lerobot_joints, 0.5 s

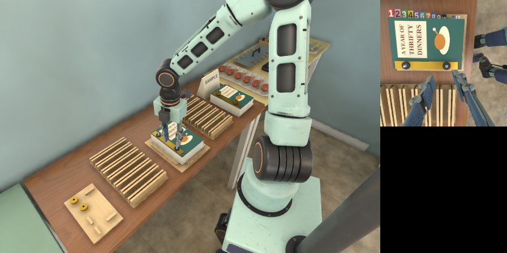R joints 72 28 59 127 -37 43 -72, 375 -135 132, 0 -1 -100, -100 10 0, 41. Torso joints 430. Base. Camera 122 378 744, 24 -68 -69, -93 -36 2
{"j1.pos": 72.0, "j2.pos": 27.9, "j3.pos": 59.3, "j4.pos": 127.4, "j5.pos": -36.6, "j6.pos": 43.3, "j7.pos": -72.0, "grip.pos": 30, "t1.pos": 430.1, "forward.pos": 0.0, "left.pos": 0.0, "turn_left.pos": 0.0}

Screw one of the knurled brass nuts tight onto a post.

{"j1.pos": 55.3, "j2.pos": 36.6, "j3.pos": 59.1, "j4.pos": 118.9, "j5.pos": -42.8, "j6.pos": 48.9, "j7.pos": -71.9, "grip.pos": 30, "t1.pos": 430.9, "forward.pos": 0.0, "left.pos": -0.1, "turn_left.pos": 0.0}
